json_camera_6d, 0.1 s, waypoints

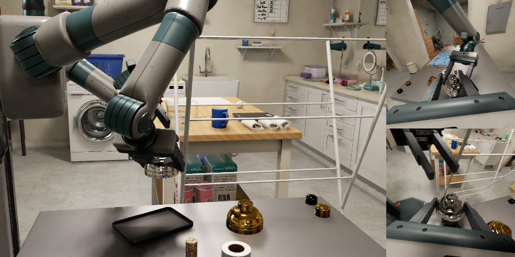R -75 88 939, 18 42 89, 97 7 -23, 84. L -96 -13 957, 40 48 -78, -90 8 -42, 50. Camera 418, 1 -97 -22
{"right": {"position": [-0.075, 0.088, 0.939], "rotation": [0.159, -0.903, 0.398, 0.971, 0.069, -0.231], "gripper": 0.084}, "left": {"position": [-0.096, -0.013, 0.957], "rotation": [0.138, -0.872, -0.469, -0.905, 0.081, -0.418], "gripper": 0.050}}

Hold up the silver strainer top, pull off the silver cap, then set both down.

{"right": {"position": [-0.076, 0.087, 0.940], "rotation": [0.158, -0.903, 0.399, 0.971, 0.068, -0.231], "gripper": 0.075}, "left": {"position": [-0.097, -0.014, 0.958], "rotation": [0.138, -0.872, -0.469, -0.905, 0.081, -0.418], "gripper": 0.050}}
